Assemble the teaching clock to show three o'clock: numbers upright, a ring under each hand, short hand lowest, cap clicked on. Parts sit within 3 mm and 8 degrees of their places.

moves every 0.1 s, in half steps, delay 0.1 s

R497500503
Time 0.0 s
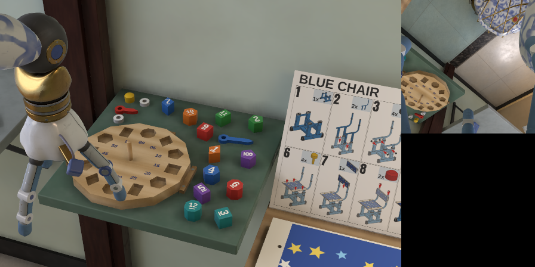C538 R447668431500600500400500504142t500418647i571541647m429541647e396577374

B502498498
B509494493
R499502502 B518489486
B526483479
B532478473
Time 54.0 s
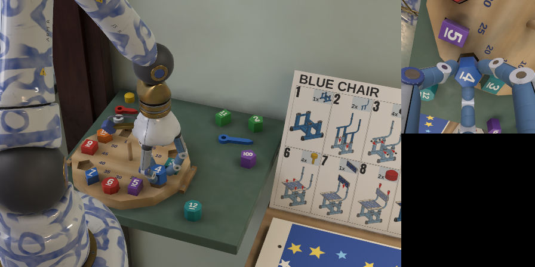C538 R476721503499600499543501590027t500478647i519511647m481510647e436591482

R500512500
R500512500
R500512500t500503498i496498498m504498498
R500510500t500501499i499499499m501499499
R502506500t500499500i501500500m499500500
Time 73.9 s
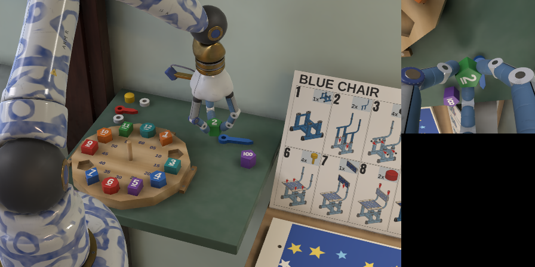C538 R503719538506600506581492558027t500479646i519510647m481511647e440611501

R420500450499532502500
R441500463499522502500
R468506479498514500500
R487510491
R498508499
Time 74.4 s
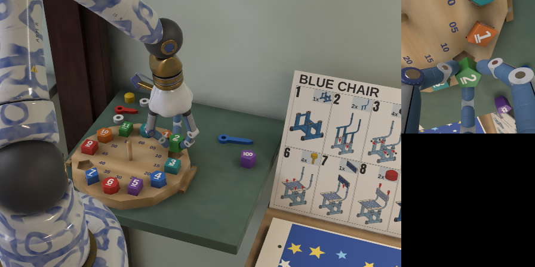C538 R485719526507600505593492536027t500479646i519510647m481511647e426603494

hold
hold
R500502500498500500500
R500506500499500502500i493499498m506496498
R500512500
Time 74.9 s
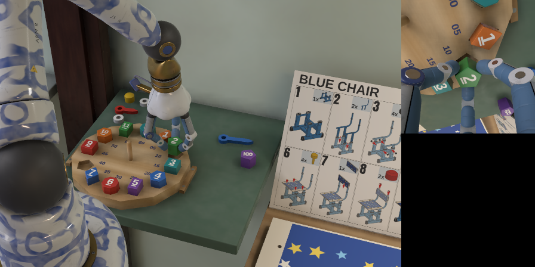C538 R484721526506600503593493536027t500479646i519510647m481511647e426604495

R500514500
R500514500
R500512500t500503499i496498498m505498498
R500508500t500501499i499499499m502499499
R500506500t500499500i501500500m499500500
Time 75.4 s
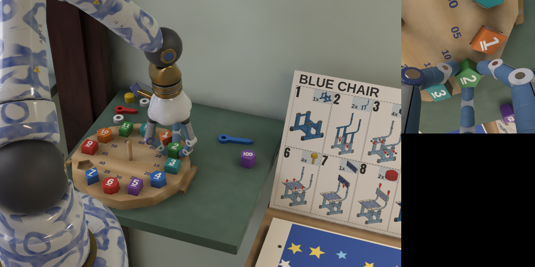C538 R484724526506600503593493536027t500479646i518511647m480511647e427606497

R500504500t500498500i501501500m499501500
R500504500t500498500i502501500m498501500
Rt500497500i502502500m498501500
Rt500496500i504502500m496502500
Rt500495500i503502500m497502500
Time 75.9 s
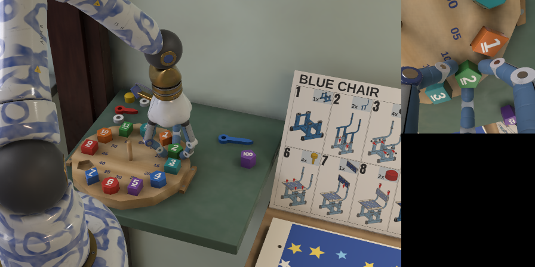C538 R484725526506600503593493536032t500477646i520512647m477512647e428606497

hold
R500498500t500496501
R500486500
R502472500i502501500
R504462499500502500500t500501500
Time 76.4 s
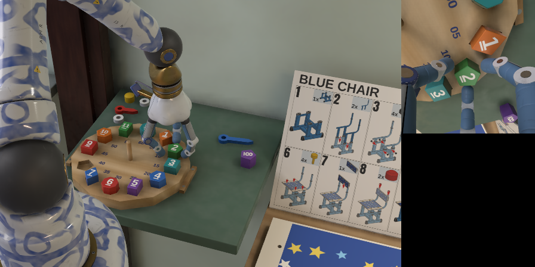C538 R484723526506600503593493536040t500471647i523514647m475514647e427605497

R512460499500504500500t500501500e491488488
R535472500500510502500m501500500
R561490497499516502500m501500499
R590498496497522505500
R606500496497528505500
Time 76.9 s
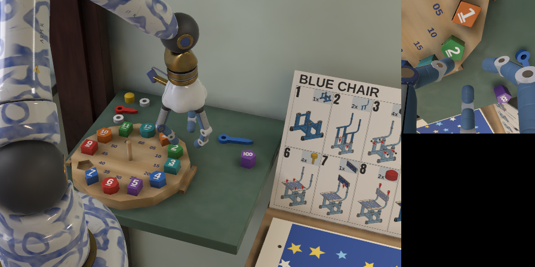C538 R494717525505600502596495527040t500472647i525515647m476514647e430604496

R612500495499530504500e576546531
R608502496499528504500
R588514497499524504500i500499500
R565526496500518502500
R534526498500510500500
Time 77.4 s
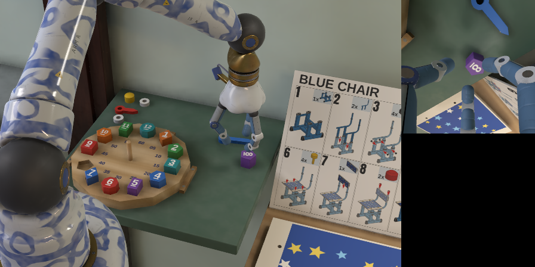C538 R521719524500600499600500502040t500472647i525514647m476514646e450616503

R513522501
R502512501
R500504500
hold
hold
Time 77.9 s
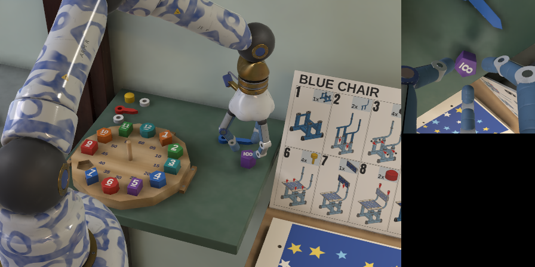C538 R524723524500600500600500500040t500472647i525514647m476514646e455621505

R500508498
R500516498502498500500
R500522500
R500522500t500503500i497499500m502499500
R500518500t500505500i495498500m504498500
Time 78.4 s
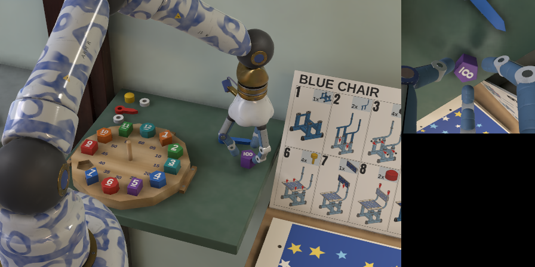C538 R524726524500600500600500501040t500472647i525514647m476514646e456622505

R500512498t500505500i495497500
Rt500505500i495497500m504498500
Rt500505500i495497500m504498500
Rt500503500i497499500m504498500
Rt500503499i496498498m503498499
Rt500505497i493496496m505497497
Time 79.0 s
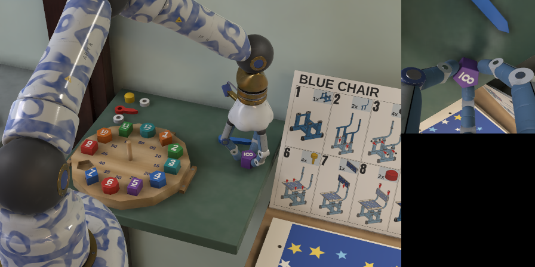C538 R524728524500600500600500501029t500478647i519511648m480512647e456623506

hold
R500498500i494496497
R500486500i495496498m505497498
R498470500
R494444500500498500500e481472490
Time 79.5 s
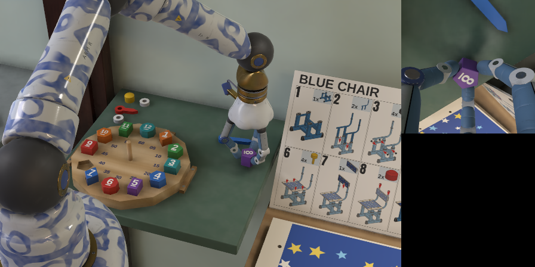C538 R524726524500600500600500501028t500479646i518511647m480511646e456622505

R483422498500492500500e469458485
R458416498500480500500
R431422495498470500500
R405444493498460500500
R388466491500452500500
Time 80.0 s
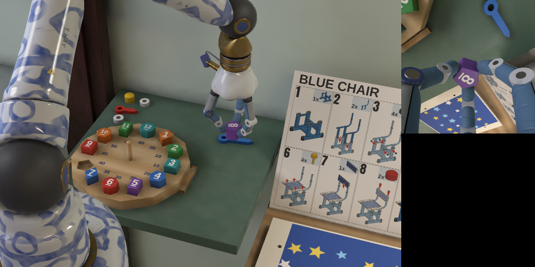C538 R512707523501600501598499518028t500479646i519511647m480511646e446609499

R385486492499448502500e431448453
R382496490499448502500e435458454
R383500492498448500500
R382500490498448500500
R382500490499448502500
